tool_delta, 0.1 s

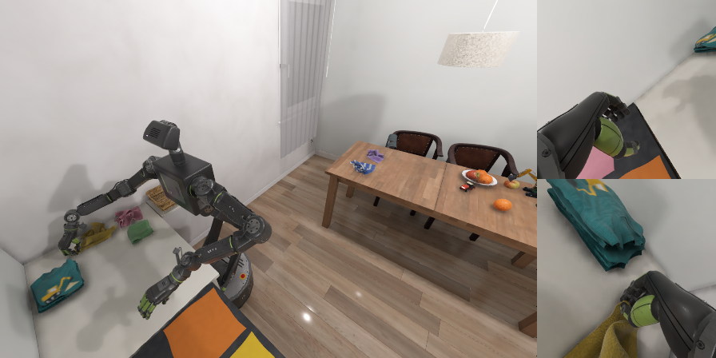R -1164 999 723, 3 100 7, -38 7 -92, 0, tips 16 45 120, 21 59 124, 4 58 124, -13 57 121, -28 59 109. L -474 843 356, -33 91 -26, 69 42 58, 51, tips 15 -14 125, 21 -80 125, 4 -80 126, -13 -80 122, -28 -83 110. Base. Camera 1774, -2 58 81, 100 4 0

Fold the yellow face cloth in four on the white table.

R500500500t500510496i500490497m500498499r500498500l500498500 L500500500500500500501t500500500i500500500m500500500r500500500l500500500 B500500500
